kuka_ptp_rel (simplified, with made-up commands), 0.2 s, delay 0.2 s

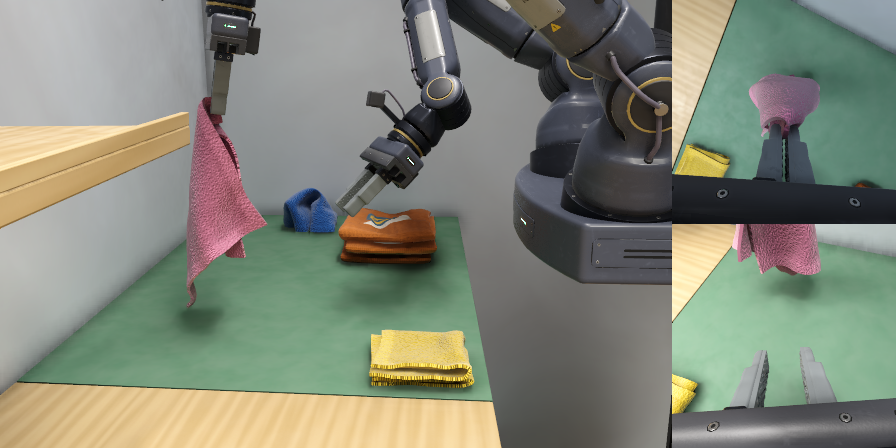R joints -5 56 31 127 38 -54 -58, 443 40 947, 67 32 -67, 43 -90 0, 29. L joints -1 47 29 62 -47 79 51, 615 131 1109, 16 6 -99, 34 -94 0, 3. Torso joints 584. Base. Camera 336 1107 1192, 11 -96 -25, -99 -11 -2

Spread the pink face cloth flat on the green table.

L: PTP_REL {A1 0.00, A2 0.04, A3 -0.01, A4 -0.14, A5 0.00, A6 0.06, A7 -0.09}
L: GRIP(0.9)
